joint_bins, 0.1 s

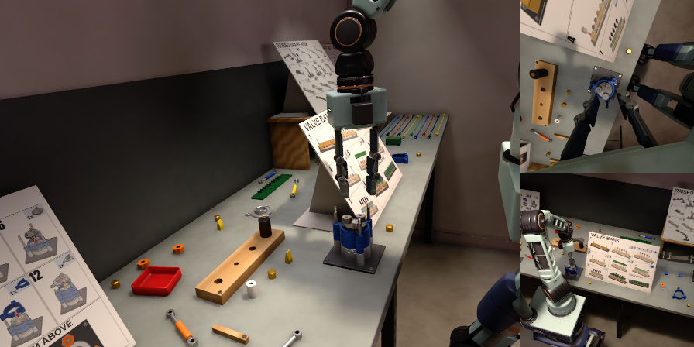R joints -60 11 -49 136 15 37 58, 340 77 157, 0 0 -100, -85 -52 0, 40. Torso joints 392. Base. Camera 167 706 411, 50 -80 -31, -86 -49 -12

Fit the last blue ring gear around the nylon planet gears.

141 127 126 128 126 129 108 130 128 128 128 128
